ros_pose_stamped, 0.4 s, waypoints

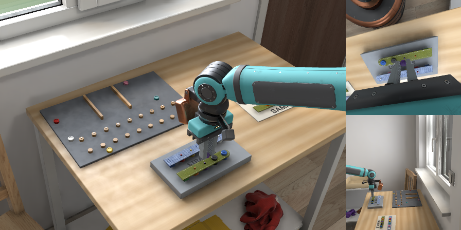R 495 36 79, 0 0 -100, 30 95 0, 16. Base. Camera 91 809 923, 43 -64 -64, -81 -59 4
pose: {position: {x: 0.4951, y: 0.0358, z: 0.0791}, orientation: {x: -0.152, y: -0.988, z: 0.001, w: 0.000}}
gripper: {position: 0.0156}
base: {forward: 0.0000, left: 0.0000, turn_left: 0.000}

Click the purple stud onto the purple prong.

pose: {position: {x: 0.4958, y: 0.0392, z: 0.0717}, orientation: {x: -0.156, y: -0.988, z: 0.000, w: -0.001}}
gripper: {position: 0.0000}
base: {forward: -0.0002, left: 0.0000, turn_left: 0.000}
